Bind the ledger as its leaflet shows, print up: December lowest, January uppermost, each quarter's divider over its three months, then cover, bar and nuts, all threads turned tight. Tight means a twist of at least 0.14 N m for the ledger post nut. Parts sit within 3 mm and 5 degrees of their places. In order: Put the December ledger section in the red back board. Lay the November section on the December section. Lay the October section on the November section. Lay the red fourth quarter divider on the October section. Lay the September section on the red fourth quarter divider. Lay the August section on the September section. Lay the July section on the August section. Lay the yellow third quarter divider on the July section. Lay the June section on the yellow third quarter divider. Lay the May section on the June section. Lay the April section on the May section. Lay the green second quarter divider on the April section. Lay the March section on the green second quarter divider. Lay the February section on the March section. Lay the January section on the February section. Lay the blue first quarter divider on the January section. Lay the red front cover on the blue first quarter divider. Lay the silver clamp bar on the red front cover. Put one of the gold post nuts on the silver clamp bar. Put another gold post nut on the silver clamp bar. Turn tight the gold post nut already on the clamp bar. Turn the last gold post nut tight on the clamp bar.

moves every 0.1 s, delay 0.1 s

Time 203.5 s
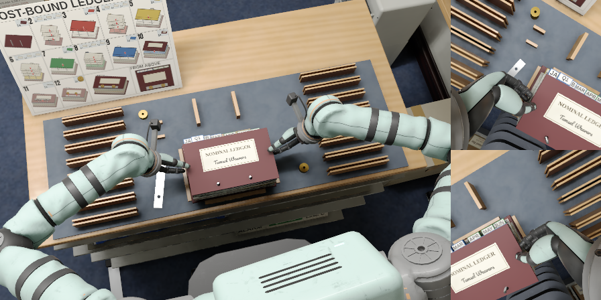C571 R536757341422555469545583533012t513528605i518551605m504555606e627702319 L479757329583555504555417488012t512472604i518448606m504448606e406703271

R516492505t500499500 L483492499t500501500
R520488508i500501500m500499500 L479488500i500499500m500500499e492492490
R522486509 L476486500
R518488507t500499500 L480489499
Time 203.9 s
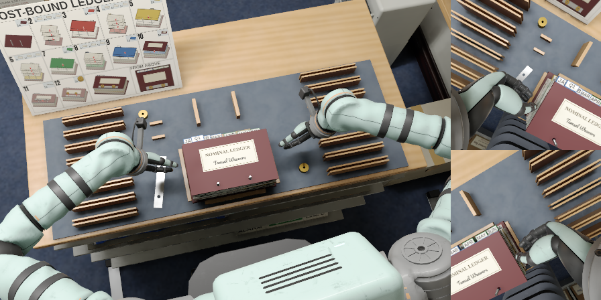C571 R543754345422555469545583533012t513528605i518551605m504553605e631699317 L471754329583555504555418488013t512473604i518448606m504448605e403700267

R509494503 L491494499
hold
L500499500
hold
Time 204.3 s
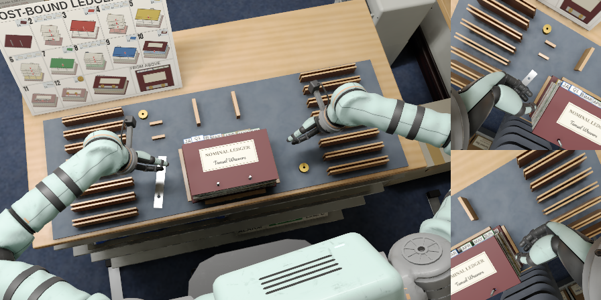C571 R547752346422555469545583533013t512527605i518552605m504553605e634696316 L467752329583555504555417488013t512473604i518448606m504448605e401697264

hold
hold
Lt500504501i499495501m500502498
Lt500515502i498483502m500512488
Lt500528501i497471500m501517472
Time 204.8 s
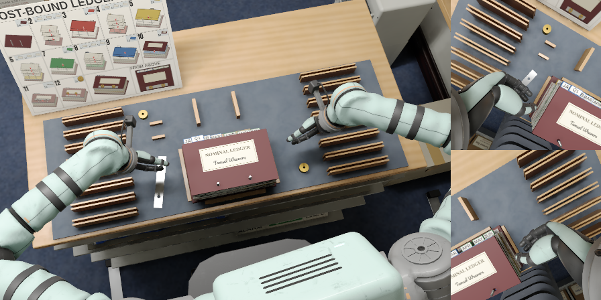C571 R547752346422555469545583533013t512527605i518552605m504553605e634696316 L467752329583555504555417488016t512475605i517444606m504450603e401697264

Lt500531498i496471497m501510466
Lt501523496i497480496m501504474
hold
Li499497499m500501495
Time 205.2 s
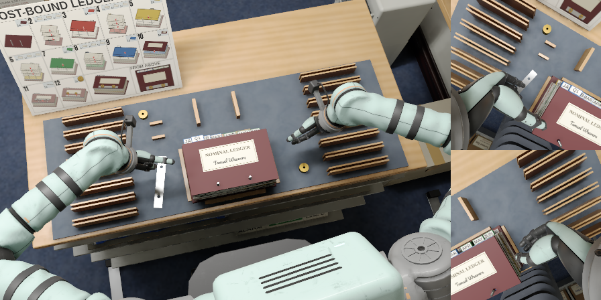C571 R547752346422555469545583533013t512527605i518552605m504553605e634696316 L467752329583555504555417488056t513507604i513412604m505464567e401697264

Lm500499496
Lt500501500
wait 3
Rt500496501i500506502m500502501
Rt500485502i501518503m500511502
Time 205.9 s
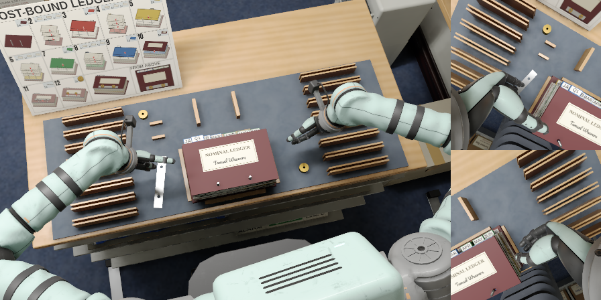C571 R547752346422555469545583533013t512527605i518552605m504553605e634696316 L467752329583555504555417488061t513510603i513411604m505463562e401697264

Rt500472501i501528501m500524502
Rt500469498i501527497m501528500
Rt500477497i501519496m502526498
hold
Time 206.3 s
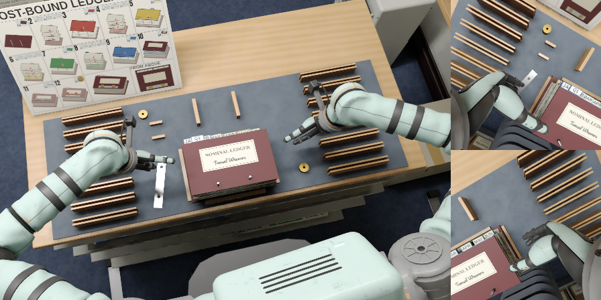C571 R547752346422555469545583533062t512502606i519580607m504574608e634696316 L467752329583555504555417488061t513510603i513411604m505463562e401697264

hold
Rm500502499
R500498499501499500500t500506501i500498500m500498499 L500498499500502500500t500493501i500503501
R501498498504493500500t500512501i500492500m500492499 L500498499502508500500t500489498i500508501
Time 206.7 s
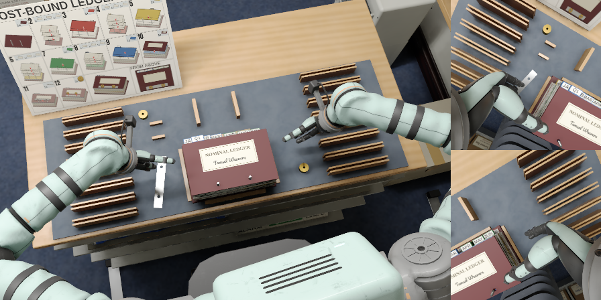C571 R547752346422555469545583533081t512490603i520587605m506590606e634696316 L467752329583555504555417488061t513510603i513411604m505463562e401697264

R502498497509487500500t500515501i500490500m500488500 L500499500505514500500t500486493i500511497
R502499496513482500500t500512500i500492499m500487500 L500499500507520500500t500487487i500512491
R503500495515478499500t500511500i500491499m500488500 L500498500508524500500t500489489i500511487
R505502493517475498500t500506500i500489500m500488500 L500499500509527500500t500489493i500510490
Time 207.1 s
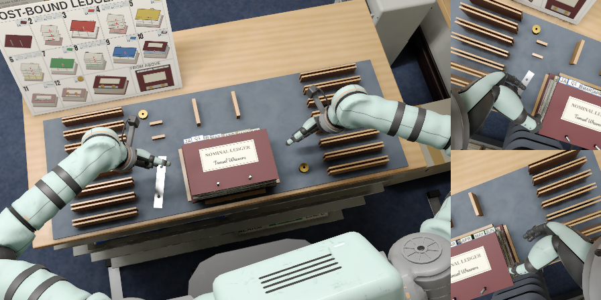C571 R547752345429559463537577551059t512505605i520576606m506578605e635697315 L467752329583556490551419472038t514495597i513424601m505463562e401698265

R506504492518473498500t500507500i500494500m500493500 L499501500510529500500t500493498i501510495
R506507491518472498500i500495500m500495500 L500503499511529499500t500495499i500503498
R507509490519473497500t500502500i500499500m500499500 L500504498511529499500t500499500i500502500
R507511489520474496500t501506499i500496499m500497499 L500504498511530499500t500499499i500502499
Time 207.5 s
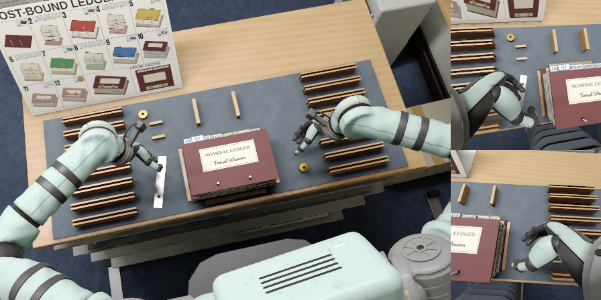C571 R550755342448572455511558580041t512513605i520567605m506567605e638698311 L466753328573559465532425441022t514484591i513436591m505463562e403701266

R507512488520473495500t501500500i500499500m500499500 L500505498512530499500t500501500i500502500e507515503
R507512489519473494500t500505499i500497500m500497500 L500506498512529498500
R506513489519474494500t500498500i501500500m500499500 L500507497512528498500t500498499i500504499m500500499
R505514490520475493500 L500507497513528498500t500499500i500501500m500501500
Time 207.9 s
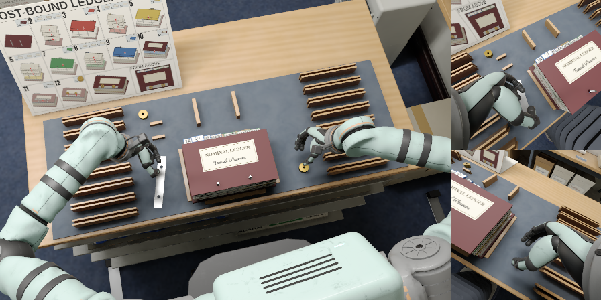C571 R554761338471588463477532592036t513516604i520564605m505565605e641701306 L465756327553566446498438422022t513484590i514438591m505463562e406707267

R504513490521476492500 L500508497514529498500m500500501
R503511492519479492500 L500508496514529498500m500500501
R501509494516482493500 L500508496514528497500
R500507495513485494500 L500509496514528497500
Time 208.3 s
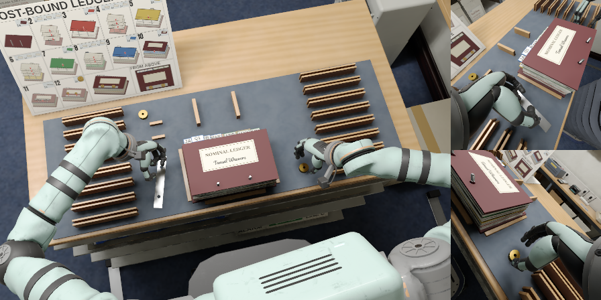C571 R557767335492599485447508584037t513515604i520564605m505564605e643705302 L465760326530576443461455420020t513483590i514439591m505463563e408712267

R500505496510489495500 L500509496514528497500i500499500
R500502498505494497500 L499509496515528497500
L500509495516527497500e508515494
L500509495516527497500
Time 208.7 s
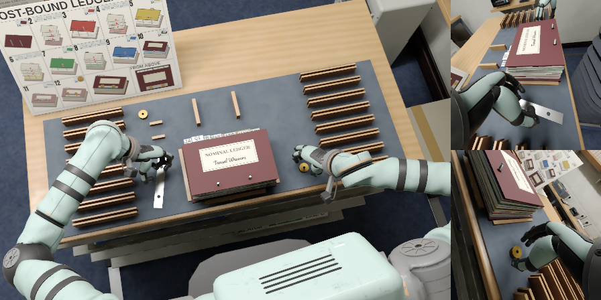C571 R557770334500600500433500574037t513515604i520564605m505564605e643707301 L464765325510588453427474437020t513483590i514438591m505463563e411718266

L500508495516527497500
L499508496516527496500
L499507496517526496500
L499506496516523497500
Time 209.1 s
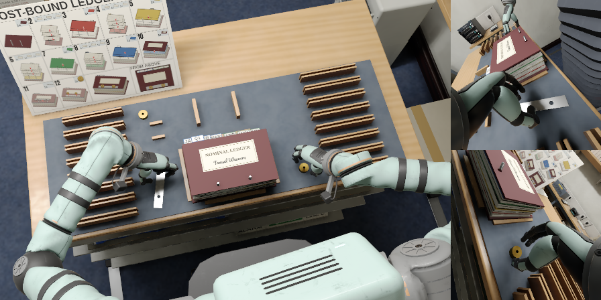C571 R557770334500600500433500574037t513515604i520564605m505564605e643707300 L463770324500597474406491468020t513483590i514438591m505463563e414723263

L500505496513520497500
L500504497511516497500
L500502498508512498500
L500501499504507499500
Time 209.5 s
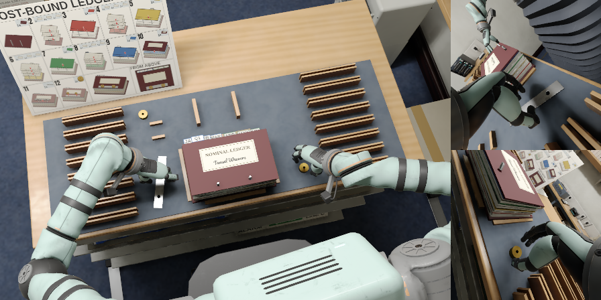C571 R557770334500600500433500574037t513515604i520564605m505564605e643707301 L463773324500600496400499497020t513483590i514438591m505463563e415727260

L500500499
hold
hold
hold
R499502498 L499504499
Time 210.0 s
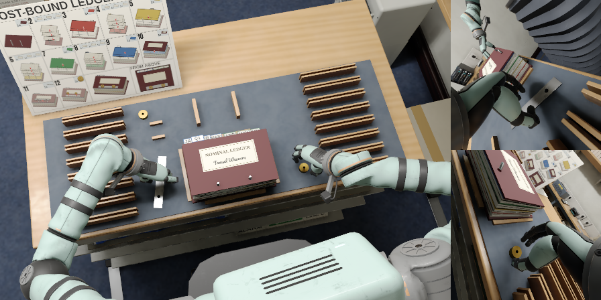C571 R557770334500600499433500574037t513515604i520564605m505564605e643707301 L463773324500600500400500504020t513483590i514438591m505463563e416727260

R499506498 L499509499
R499507499 L500509499
R500507499 L500506499
R500505499 L500504499
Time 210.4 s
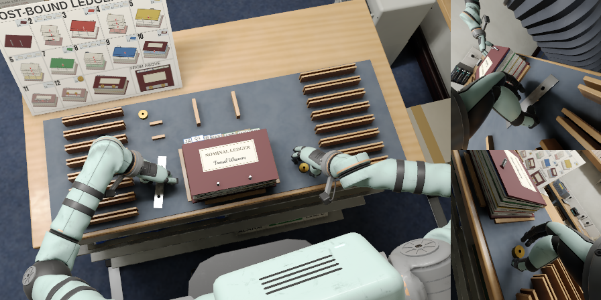C571 R557773334500600500433500574037t513515604i520564605m505564605e642709300 L463777324500600499400500504020t513483590i514438591m505463563e417729259

R500503499501500500500 L500502499
L500501499
hold
L500500499i500500501
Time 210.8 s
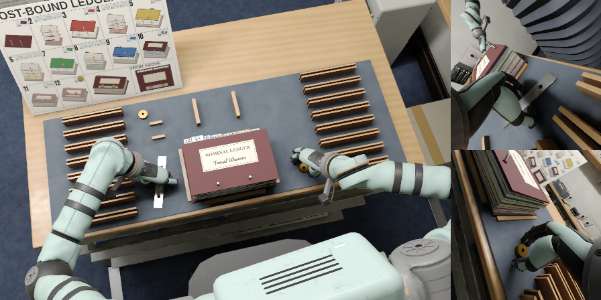C571 R557775334500600500433500574037t513515604i520564605m505564605e642710299 L463778324500600499400500503020t513483590i514438591m505463563e417729259

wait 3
Rt500502500i499498500m500498500 Lt501497500i500502501
Rt500505500i499496500m500496500 Lt501495500i500504501
hold
Rt500504500i500496500m500496500 Li500505500
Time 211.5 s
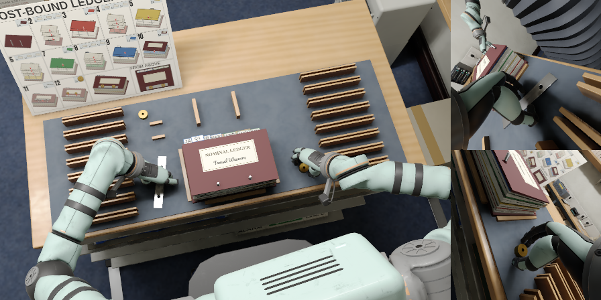C571 R557775334500600500433500574032t513517604i520562605m505561605e642710299 L463778324500600499400500503016t514480590i514440591m505463563e417729259

Rt500504500i500496500m500496500 Lt500498500i500505500
Rm500496500
Rt500504500i500496500m500496500 Lt500498500i500504501
Rt500504500m500496500 Lt500497500i500504501
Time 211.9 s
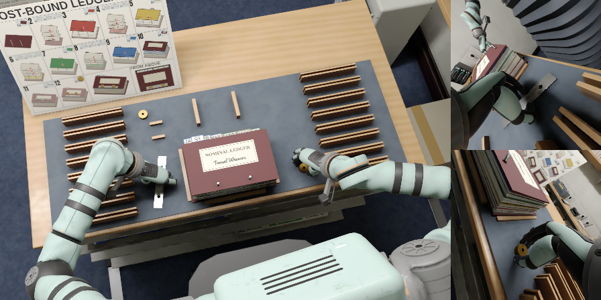C571 R557775334500600500433500574023t513521604i520557605m505557605e642710299 L463779324500600499400500503011t514478590i515445591m505463563e417729259

Ri500496500m500496500 Li500502500
Rt499499500i500496500m500501500 Lt500500499
Rt499501500i500501500m500499500 Lt500498498i500503498m500500498
Rt500506499i500500499m500498500 Lm500500497
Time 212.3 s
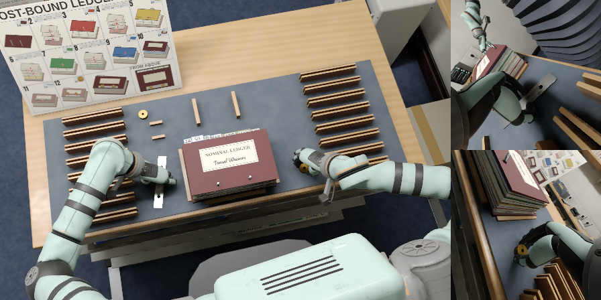C571 R557775334500600500433500574020t513522605i520554605m505555605e642710299 L463778324500600500400500503010t514477590i515446591m505463563e417729259

Rt501508498m500497499 Lt501497499i501504499
Rt501505499i500499500m500498499 Lm500500497
Ri500498500m500497499
Rt500504499 Lm500500497
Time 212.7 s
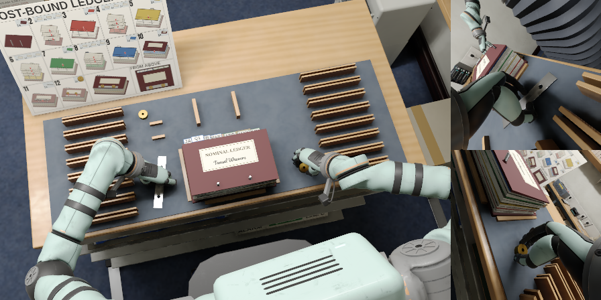C571 R557775334500600500433500574019t513524604i520555605m506555605e642710299 L463778324500600500400500503009t515476590i515446591m505463559e417729259

hold
Rt500505499
Lm500500498
R500496499m500496499 L499498499
R500493499 L499496499
R500490499i499498500 L500493499
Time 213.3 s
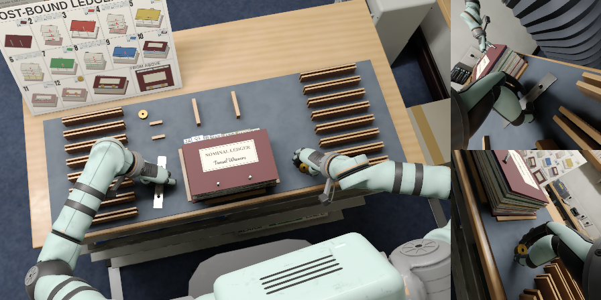C571 R557774334500600500433500574019t513524604i520555605m506555605e642710300 L463778324500600499400500503009t515476590i515446591m505463555e417729259

R500488499500499500500 L500491499
R499490499500493500500t500506499 L500489499e499499500
R499494499500485500500 L501487499501501500500
R499494499500479500500 L504484498500504500500
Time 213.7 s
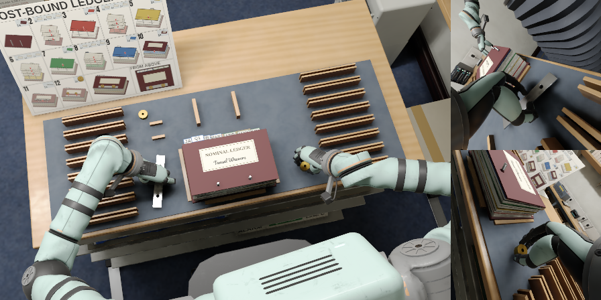C571 R557770334500600500429500571019t513524605i520555605m506555605e643707301 L463775324500600500400500503009t515476590i515446592m505463555e416728259

R498491499499475500500i500497499 L506480499500507500500
R497489499499472500500 L510474498500511500500
R497487499500470501500 L514469498500514500500
R497485499500470501500 L521465498500517500500
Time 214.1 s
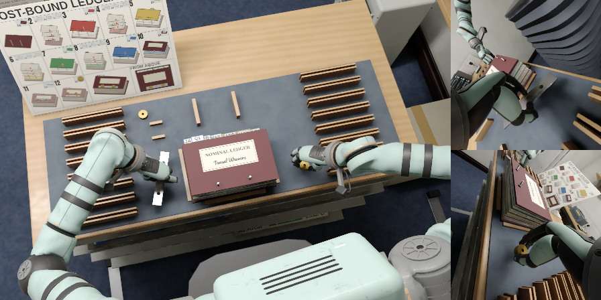C571 R556768334501600500408501540018t513524605i520554605m506555606e643696307 L466767324500600500401500514009t515476590i515446592m505463555e415724263

R496483499500470500500 L527464497499520500500
R496483499499469500500e490487514 L530468496499522500500
R496482499499468500500 L532473496500522499500
R495482498500469500500 L533479496500522499500
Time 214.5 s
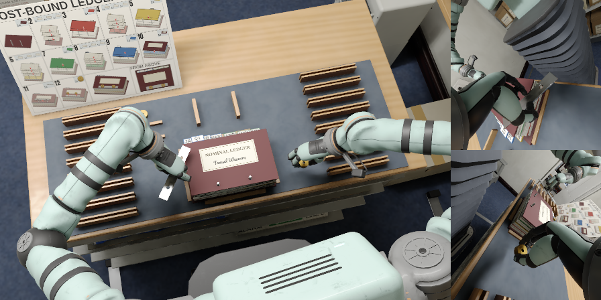C571 R555761334500600500400500495018t513524605i520554605m506555606e639686314 L477752323499600500410499543009t515476590i515446592m505463555e417716276

R495482498500469500500 L534484495499522500500
R495483498499469500500 L533489496500521500500
R495484498499469500500 L532494496500521499500e531497525
R496486498500468500500 L530500496500521499500
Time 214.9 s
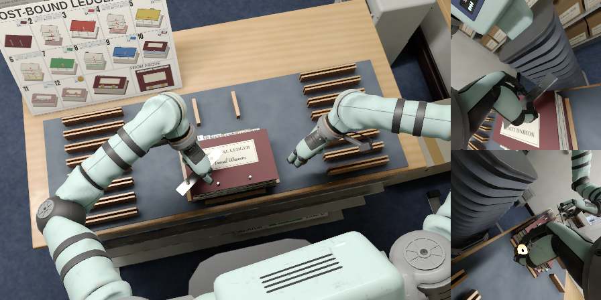C571 R553754334500600500414500450018t513524605i520554605m506555606e633685319 L492745322500600500429500570009t515476590i515446592m505463555e427711290

R496488498500468499500 L528504496500521500500
R496490498500469499500 L524507496500521500500
R496493498500470499500 L519509497501519500500
R496495498500473499500 L514509497501516500500
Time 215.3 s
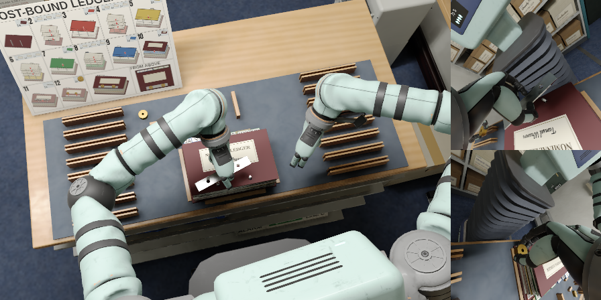C571 R551749334499600500447500415018t513524605i520554605m506555606e624686326 L504748321500600499456501590009t515476590i515446592m505463555e441710299

R497497498500477499500 L510509497500513499500
R498499499500482500500 L506507498500510499500
R498499499500487500500 L503505498501507500500
R499499498500493499500 L501502498501504500500
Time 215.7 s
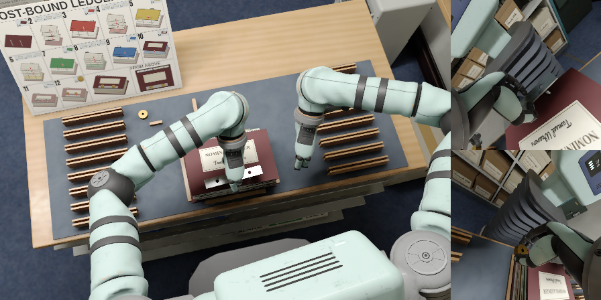C571 R550749333499600500480500402018t513524605i520554605m506555606e616686330 L509752321500600499476501597009t515476590i515446592m505463555e449711302

hold
hold
hold
Lt499498499m500499499
hold
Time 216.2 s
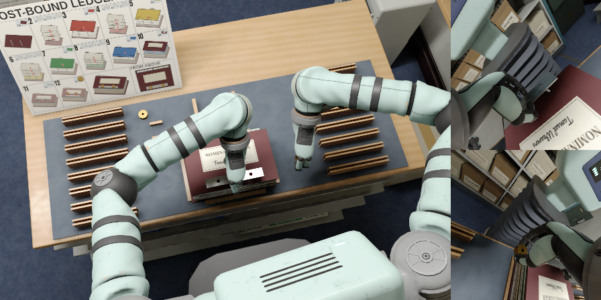C571 R550749333500600500486500401018t513524605i520554605m506555606e615686331 L510753321500600500480500598009t515476590i515446592m505463555e450711302

R499499499 L498499499
hold
hold
R499498499
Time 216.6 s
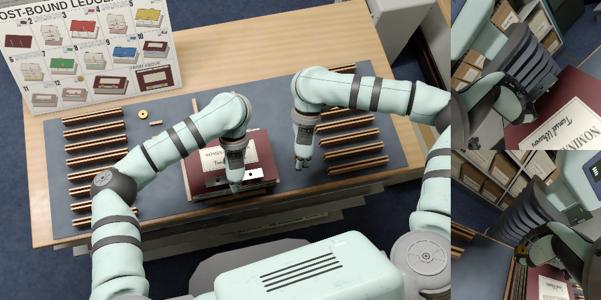C571 R550749333500600500486500401018t513524605i520554605m506555606e614686331 L509753321500600500479500598010t515476591i515446592m505462554e449711302

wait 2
L500501498500499500500
L500504498
L499504498
L499502498
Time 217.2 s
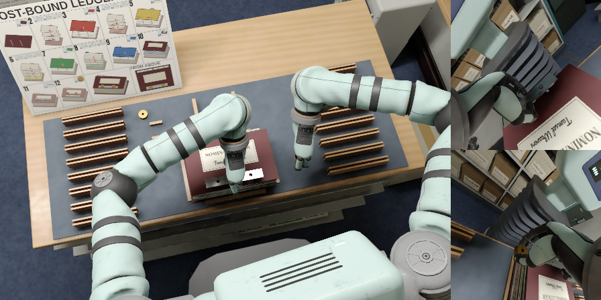C571 R550749333500600500486500401018t513524605i520554605m506555606e614686331 L510754321500600500479500598010t515476591i515446592m505462554e450712301

Rt501507498i500498500m499496498 L499502499
L499502499
L500502499
L500502499
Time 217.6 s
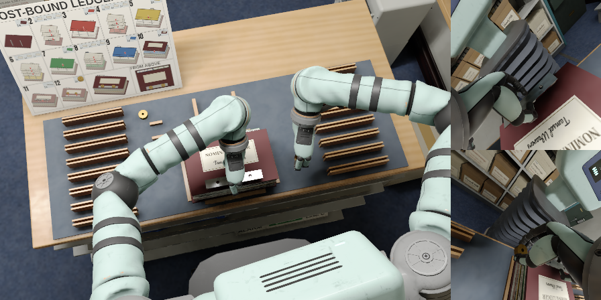C571 R550749333500600500486500401018t514524605i520554605m505555605e614686331 L509756320500600500478500598010t515476591i515446592m505462554e450713301

L499502498
L499502498
L499503499
L499504499
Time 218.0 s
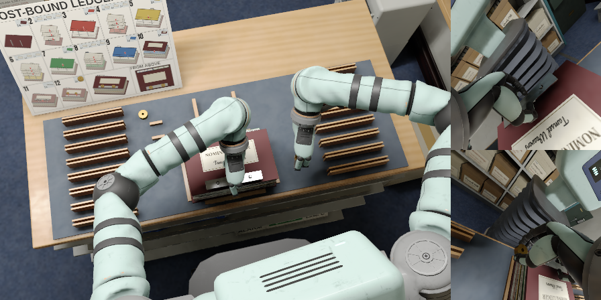C571 R550749333500600500486500401018t514524604i520554606m505555605e614686331 L510758320500600500479500598010t515476591i515446592m505462554e450714300

Rt499506499 L499504499
L500502499
L500500498
hold
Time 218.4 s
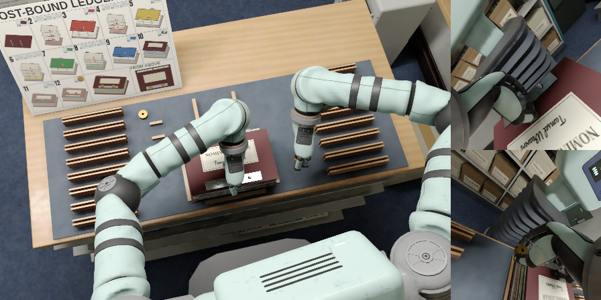C571 R550749333500600500486500401018t513524605i520554605m505555605e614686331 L510760321500600500478500598010t515476591i515446592m505462554e451716300

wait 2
L499499499t500499500i500502499
Lt501500500i500501500
Lt500501500i500499500
Lt500502500i500498500
Lt500503500i500497500
Lt499504500i499496500
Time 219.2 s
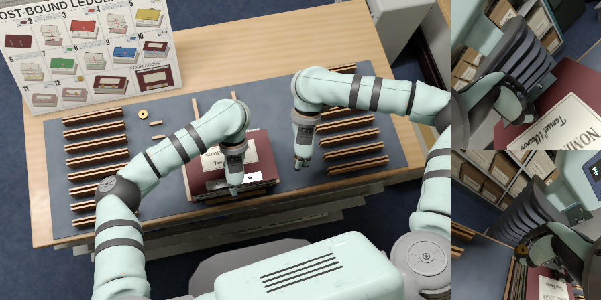C571 R550749333500600500486500401018t513524605i520554605m505555605e614686331 L509760320500600500479500598011t515477591i515445592m505462554e451716300

Lt499508500i499491500m500501504
Li499492500m500500505
Lm500500505
Lm500500505
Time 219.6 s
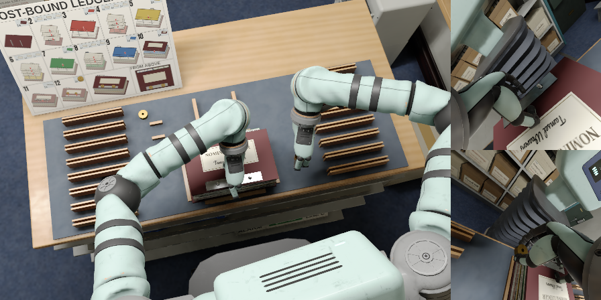C571 R550749333500600500486500401018t513524605i520554605m505555605e614686331 L509760320500600500479500598022t514485591i514437592m505463557e451716299

hold
hold
hold
hold
L500497499
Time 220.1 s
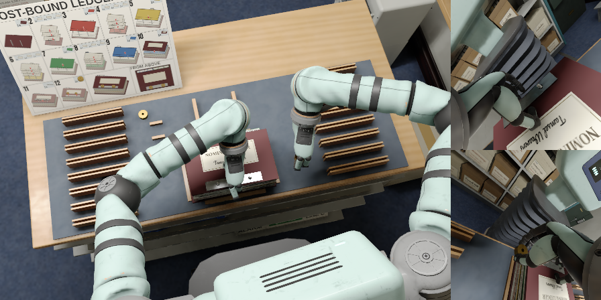C571 R550749333500600500486500401018t513524605i520554605m505555605e614686331 L509760320500600500479500598025t514486591i514435592m505463562e451716299

L500496499
L499493499e501499501
L499488498
L497489500500496500500
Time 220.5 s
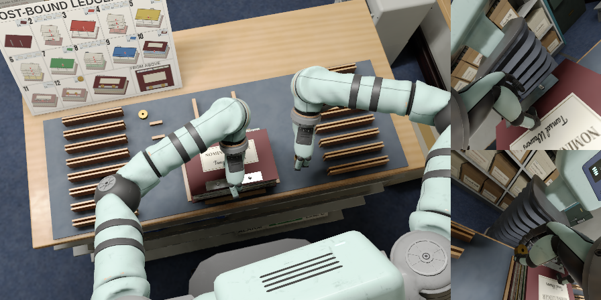C571 R550749333500600500486500401018t513524605i520554605m505555605e614686331 L510758320500600500479500598025t514486591i514435592m505463562e451715300

L493493504500489500500
R495497497500496500500 L489496508500483500500
R486495494500489500500 L486496511500478500500
R474494491500482500500i499497499e467497513 L481496514500475500500
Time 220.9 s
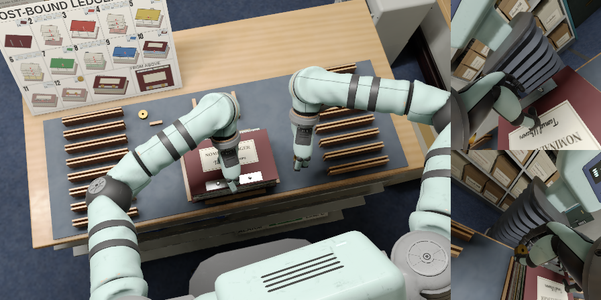C571 R549748333500600499491499400018t513524605i520554605m505555605e613686331 L506755323500600500460500592025t514486591i514435592m505463562e446714299

R462494487500477500500e453497515 L477497517500473500500
R455496485501474500500 L475497519500471500500
R454498484501474500500 L473497521500471500500e481506487
R461501486500476500500 L473498522501471500500
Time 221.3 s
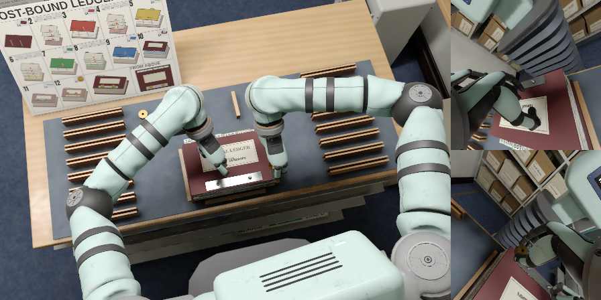C571 R532747327500600500527500404018t513524605i520554605m505555605e594685337 L496754332500600499425500566025t514486591i514435592m505463562e437716294

R473503490500480500500 L473499523501471500500
R483502493501484501500 L473499524501471500500
R492503495501489501500 L473500524500471500500
R497502497500494501500 L472501524500472500500
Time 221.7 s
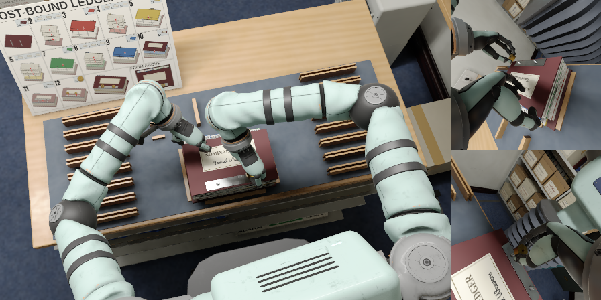C571 R520749323501600500554499416018t513524605i520554605m505555605e575687337 L483755342500600500404500527025t514486591i514435592m505463562e430718288

L472503525501471500500
L472504525501471501500
L473504523501471501500
L474505523501471500500
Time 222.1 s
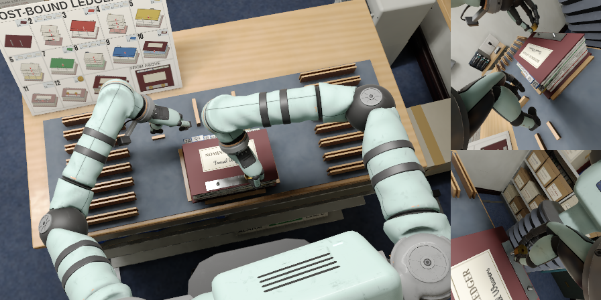C571 R520749323500600500557500418018t513524605i520554605m505555605e573687336 L470757354500600499402500482025t514486591i514435592m505463562e425718284

L475507522501472500500
Rm501497499 L477509520501471501500
L479510519501471501500
L481511517501471501500
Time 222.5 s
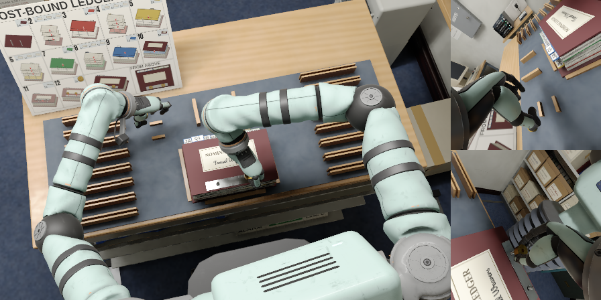C571 R520749323500600500556500417018t513524605i520554605m505555605e573687336 L458761363500600499419500441025t514486591i514435592m505463562e423719281

L483513515501471501500
L486513512501473501500
L491512509500476500500
L495510506500481500500
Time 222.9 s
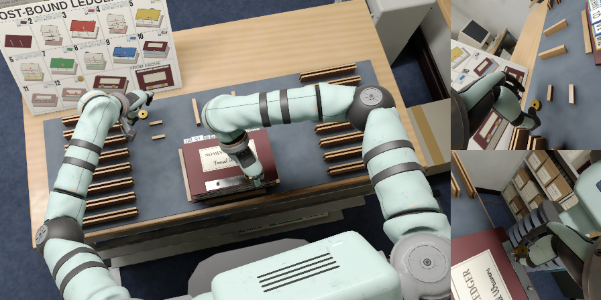C571 R520749323500600500556500417018t513524605i520554605m506555605e573687336 L450767370500600500451500413025t514486591i514435592m505463562e423721279

L498508503501486501500e508508499
L499505501501491501500
L500501500
L502499499500499500500
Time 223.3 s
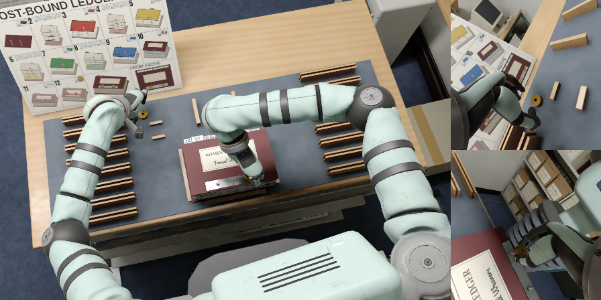C571 R520749323500600500556500417018t513524605i520554605m506555605e573687336 L448770372500600500469500405025t514486591i514435592m505463562e425724278

hold
hold
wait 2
R503498500 L503498499
hold
